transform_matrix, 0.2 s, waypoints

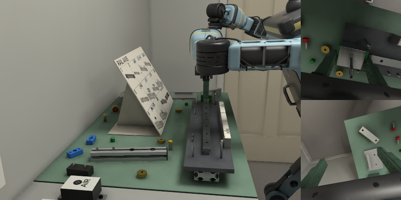R 369 -380 1066, 0 0 -100, 0 100 0, 110. L 410 -38 950, 0 0 -100, -1 100 0, 60. Base. Camera 415 1132 1268, 18 -94 -28, -98 -18 -3
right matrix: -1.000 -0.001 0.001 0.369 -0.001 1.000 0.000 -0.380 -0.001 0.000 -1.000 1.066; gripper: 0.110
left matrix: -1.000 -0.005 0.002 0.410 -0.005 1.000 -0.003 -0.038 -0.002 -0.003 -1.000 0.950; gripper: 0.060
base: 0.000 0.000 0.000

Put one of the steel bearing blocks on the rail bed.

right matrix: -1.000 0.000 0.001 0.369 0.000 1.000 0.000 -0.380 -0.001 0.000 -1.000 1.066
left matrix: -1.000 -0.006 0.004 0.410 -0.006 1.000 -0.003 -0.026 -0.004 -0.003 -1.000 0.946; gripper: 0.050
base: 0.000 0.001 0.000
